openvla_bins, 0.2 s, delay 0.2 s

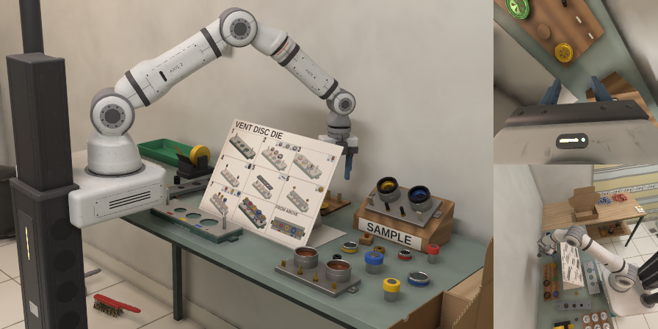R 265 33 1922, -2 95 30, 99 -3 16, 59. Base. Camera 740, 2 -95 -30

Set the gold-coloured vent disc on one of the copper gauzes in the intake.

121 143 140 128 119 125 136 128 128 128
